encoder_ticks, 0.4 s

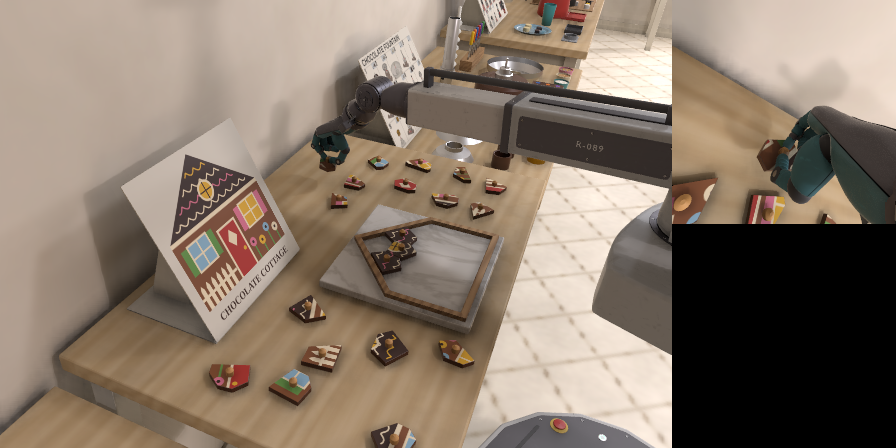R joints -8 84 192 -1 -47 1, 819 127 53, 0 0 -100, 99 13 0, 0, tips 18 36 104, 19 58 104, 7 33 78, -8 29 70, -17 31 61. Torso joints 670. Base. Camera -98 1014 721, 59 -59 -55, -69 -72 4
1952,3008,192,2038,1508,2060,0,18,36,104,19,58,104,7,33,78,-8,29,70,-17,31,61,670,0,0,2048

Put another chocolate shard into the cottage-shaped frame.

1969,3013,125,2340,1401,1532,0,18,40,102,20,52,101,7,31,72,-8,29,65,-16,31,57,670,0,0,2048
